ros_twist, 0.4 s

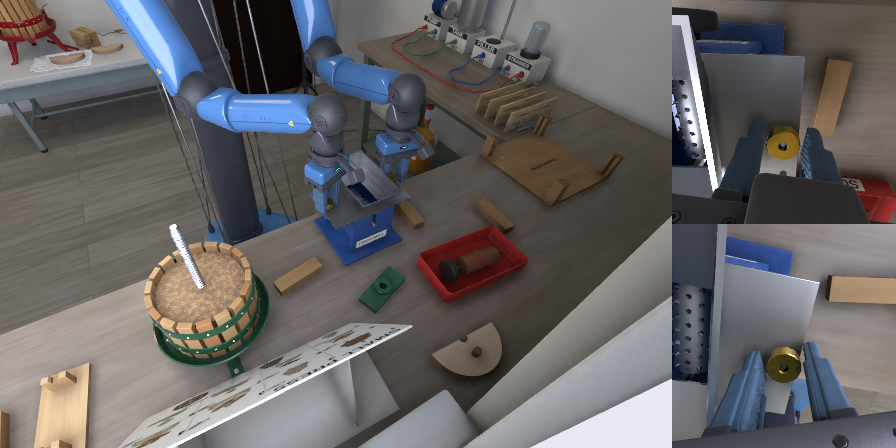R 516 -25 155, -1 0 -100, 19 -98 0, 34. L 553 155 154, 0 0 -100, 34 94 0, 34. Base. Camera 965 -404 718, -50 46 -74, 66 75 2

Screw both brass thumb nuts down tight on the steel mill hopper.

right_twist: {linear: {x: 0.000, y: 0.000, z: 0.001}, angular: {x: 0.00, y: 0.00, z: 0.01}}
right_gripper: {position: 0.000}
left_twist: {linear: {x: 0.000, y: 0.000, z: 0.000}, angular: {x: 0.00, y: 0.00, z: 0.02}}
left_gripper: {position: 0.000}
cmd_vel: {linear: {x: 0.000, y: 0.000}, angular: {z: 0.000}}
